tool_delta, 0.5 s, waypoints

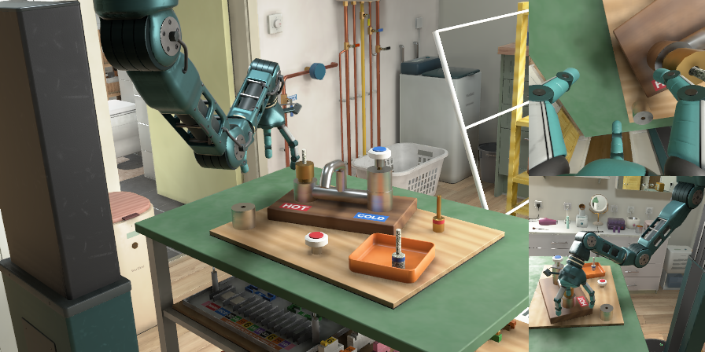R -21 503 1590, 0 100 0, 2 0 -100, 120, tips 0 -69 153, 58 34 153, -60 34 153. Base. Camera 631, -2 32 95, 100 6 0

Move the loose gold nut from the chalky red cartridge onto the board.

R549496499500500500501t500500500i501501500m500501500 B500500500
